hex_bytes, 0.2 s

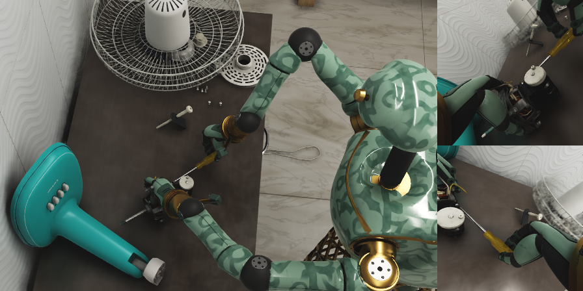R 34 1565 884, 0 96 -26, -65 20 73, 10, tips 14 26 104, 17 50 106, 3 49 105. L -88 1567 762, -12 99 12, 61 17 -78, 71, tips 3 1 103, 19 -84 106, 4 -81 105. Camera 1615, 3 86 50, 100 -3 0

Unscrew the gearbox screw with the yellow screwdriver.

80380F802AEB83E877FE58008008008008008008008008008067FB8008008008014E8800800800800800800800800800
